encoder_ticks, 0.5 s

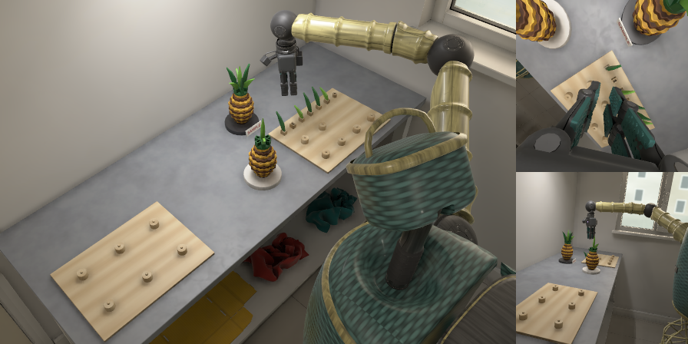R joints 125 53 55 87 -70 -91 -19, 785 -446 1001, -8 -5 -99, 71 -70 -2, 18. Torso joints 531. Base. Camera -132 499 1997, 51 -45 -73, -66 -75 -1
3472,2647,2668,3032,1255,1011,1834,18,531,0,0,2048

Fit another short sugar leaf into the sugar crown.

3402,2627,2623,2899,1278,1055,2043,18,532,0,0,2048
